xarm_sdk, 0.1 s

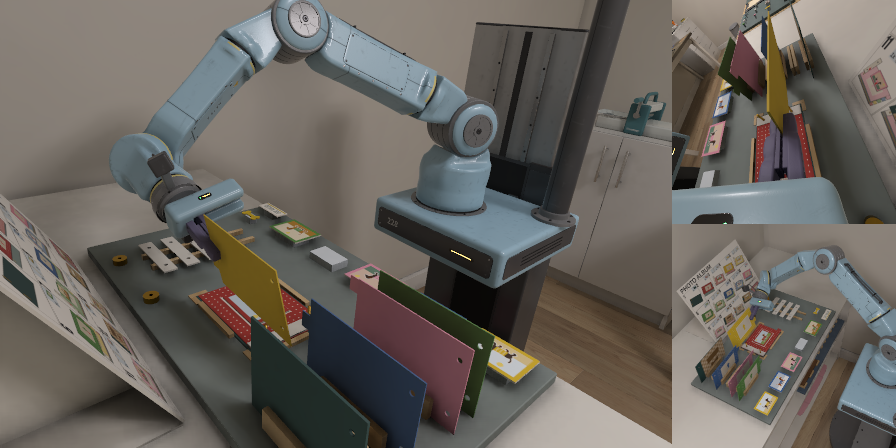R 661 69 127, -7 93 -35, 98 -1 -21, 0. Base. Camera 902 558 410, -61 -67 -41, -76 65 6
arm.set_servo_cartesian([661.2, 69.0, 126.7, -148.5, -65.7, 60.5])
arm.set_gripper_position(5)
base.move(0.0, 0.0, 0.0)

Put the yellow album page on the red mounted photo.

arm.set_servo_cartesian([652.3, 55.8, 120.5, -125.6, -54.4, 39.4])
arm.set_gripper_position(2)
